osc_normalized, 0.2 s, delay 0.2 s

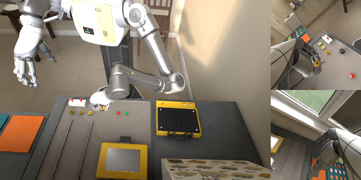R 561 38 442, 0 0 -100, 100 0 0, 104, tips 9 -10 133, 25 112 135, 7 113 135, -11 113 131. L 483 172 157, -1 -1 -100, -11 99 -1, 17, tips 16 -33 134, 26 -66 135, 6 -66 135, -11 -46 60. Base. Camera 856 467 836, -61 -20 -77, -30 95 0

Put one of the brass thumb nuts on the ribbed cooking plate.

[0.000, 0.000, 0.000, 0.000, 0.000, 0.000, -1.00, 0.000, 0.000, 0.000, 0.000, 0.000, 0.000, 0.000, 0.000, 0.000, 0.000, 0.000, 0.000, 0.043, 0.529, -0.059, -0.003, 0.000, 0.787, 0.96, 0.000, 0.000, 0.000, 0.000, 0.000, 0.000, 0.000, 0.000, 0.000, 0.000, 0.000, 0.000, 0.000, 0.000, 0.000]
